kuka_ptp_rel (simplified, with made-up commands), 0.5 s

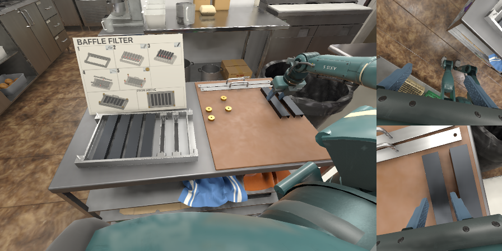R joints 90 82 -112 63 -81 50 4, 435 -684 41, 32 -14 -94, -41 -91 0, 46. L joints 100 70 -78 127 -75 105 -121, 337 277 239, 0 1 -100, 0 -100 -1, 110. Torso joints 416. Base. Head -30 46. Camera 99 -40 495, 60 -35 -72, -50 -87 0

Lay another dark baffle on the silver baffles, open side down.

R: PTP_REL {A1 -2.11, A2 -1.02, A3 -0.66, A4 -0.94, A5 1.02, A6 -2.31, A7 -0.14}
L: PTP_REL {A1 0.01, A2 -0.05, A3 0.00, A4 -0.01, A5 0.00, A6 0.01, A7 0.04}
